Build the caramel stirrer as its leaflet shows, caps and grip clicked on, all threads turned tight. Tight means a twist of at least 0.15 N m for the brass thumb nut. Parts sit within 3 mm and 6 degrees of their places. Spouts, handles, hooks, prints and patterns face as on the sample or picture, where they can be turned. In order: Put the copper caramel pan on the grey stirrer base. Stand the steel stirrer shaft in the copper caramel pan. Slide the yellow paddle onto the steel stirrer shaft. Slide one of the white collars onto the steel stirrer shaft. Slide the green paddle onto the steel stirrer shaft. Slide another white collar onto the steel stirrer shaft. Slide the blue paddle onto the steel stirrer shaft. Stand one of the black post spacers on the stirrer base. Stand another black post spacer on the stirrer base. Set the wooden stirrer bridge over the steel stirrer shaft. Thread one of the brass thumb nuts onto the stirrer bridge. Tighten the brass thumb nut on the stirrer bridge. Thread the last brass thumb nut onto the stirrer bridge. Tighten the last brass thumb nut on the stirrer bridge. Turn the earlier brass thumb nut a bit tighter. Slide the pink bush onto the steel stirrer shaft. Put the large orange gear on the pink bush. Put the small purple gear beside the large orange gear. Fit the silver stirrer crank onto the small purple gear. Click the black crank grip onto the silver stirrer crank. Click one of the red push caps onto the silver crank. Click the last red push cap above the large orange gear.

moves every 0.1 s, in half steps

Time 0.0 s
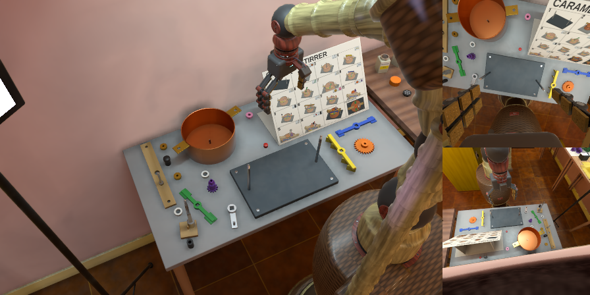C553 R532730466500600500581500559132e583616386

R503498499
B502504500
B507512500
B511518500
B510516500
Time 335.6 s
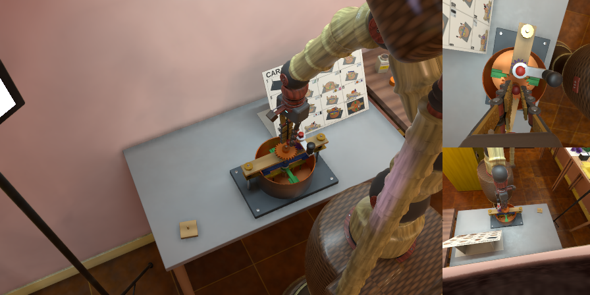C553 R538764454500600500561500421015e571614396

hold
hold
hold
R504498502
hold
R504498500
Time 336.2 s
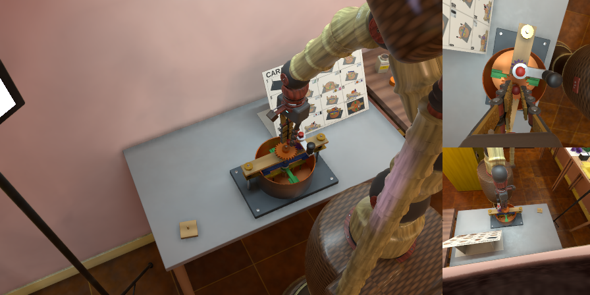C553 R538764454500600500561500421015e571614396

hold
hold
hold
R501498498
R501500498
R498502499502500501500
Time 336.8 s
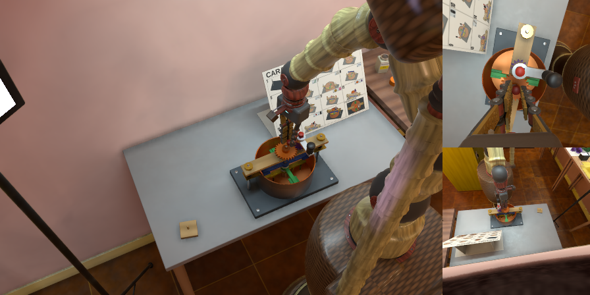C553 R538765454500600500561500421015e571614396

R496502498503500503500
R495504496
R496504494501500503500
R495506496501500503500
R496506498
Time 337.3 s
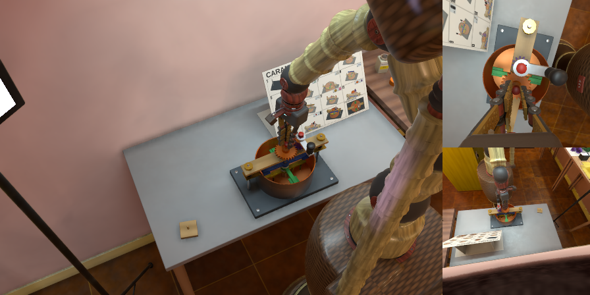C553 R536767453498600502561503421015e571615396

R501506498
R503508499502500501500
R503510499
R503508499
R503506499
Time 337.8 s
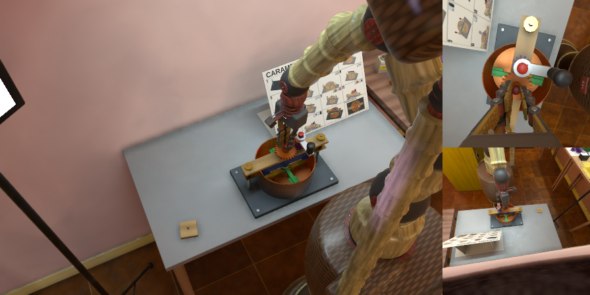C553 R536769453497600503561504421015e570616398

R505508498
R503510497
R502498501500500500500
R503498499
hold
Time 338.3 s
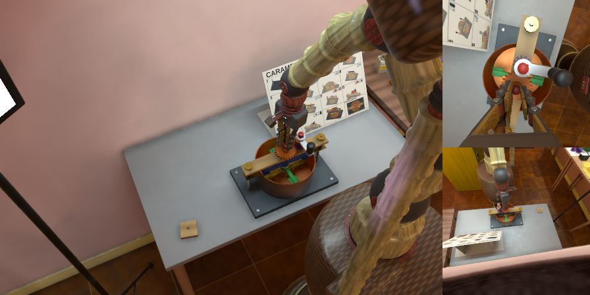C553 R536769454497600503561504421015e570616398

hold
hold
hold
R505500498
R505502498
R503506497498500499500
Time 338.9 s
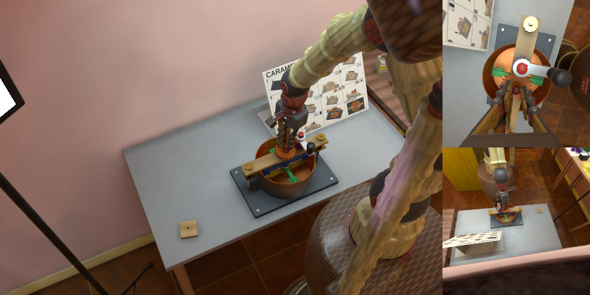C553 R536769453497600503561504421015e570616397

R503512497
R505514498
hold
R505514498
hold
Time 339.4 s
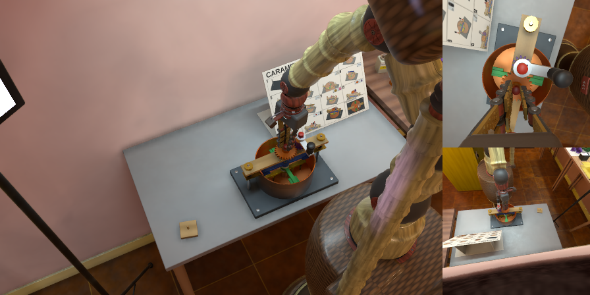C553 R536769453497600503561504421015e569616398

hold
hold
R504512495
R504510495
R506506496
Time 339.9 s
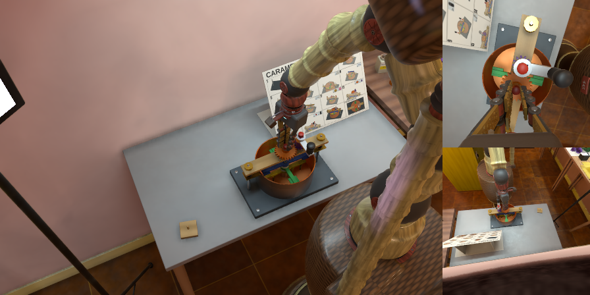C553 R536769453497600503561504421015e569616398

R505502498
R503500497
R503498497500500500513
hold
hold
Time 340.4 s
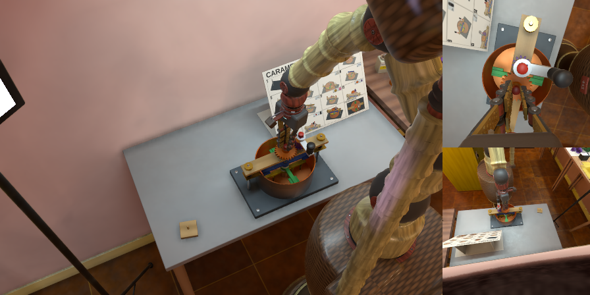C553 R536769453497600503561504421015e570616398

hold
hold
hold
hold
hold
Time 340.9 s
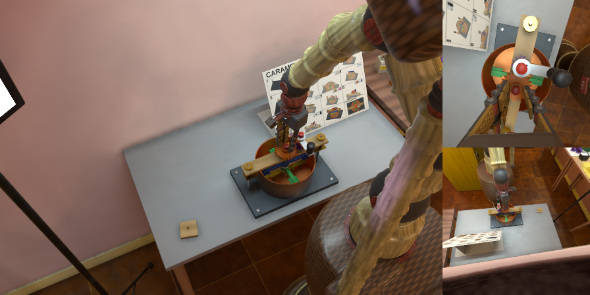C553 R536769453497600502561504421028e570616398

hold
hold
R503480499
R504460500
R511434505
R521420511498500499540
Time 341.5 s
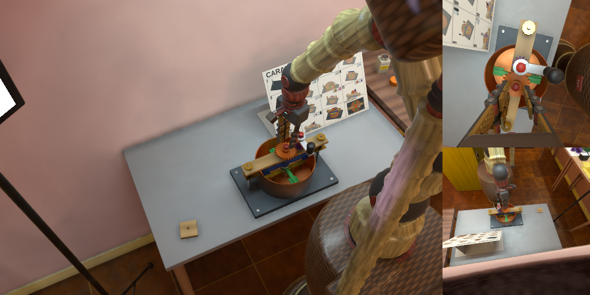C553 R537762453497600503561504421028e573613393

R545424527498500499540
R570442541497500497540
R583456551497500497540
R584462554497500497540
R568472541498500495539
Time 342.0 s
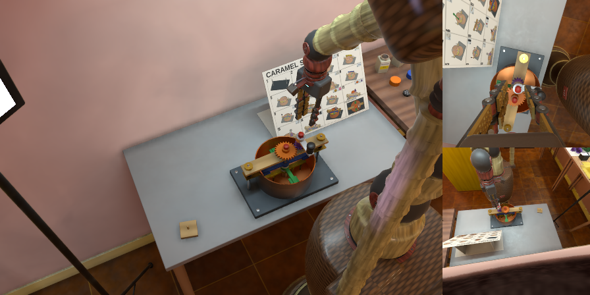C553 R554747464498600500562501421038e581609389

R544480524
R522490509
hold
hold
hold
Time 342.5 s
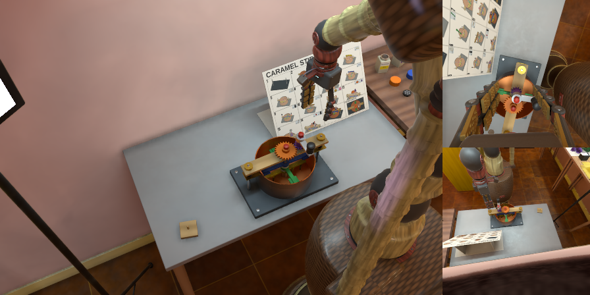C553 R560744467500600500562500421070e582609389

hold
hold
hold
hold
hold
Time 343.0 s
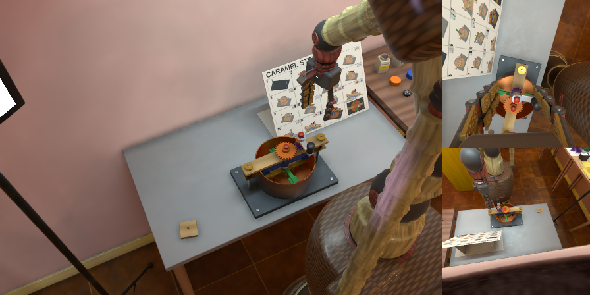C553 R560744468500600500562500421070e582609389

hold
hold
hold
hold
hold
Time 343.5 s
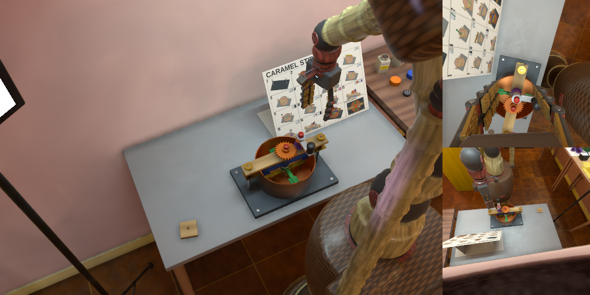C553 R560744467501600500562500421070e582609389

done
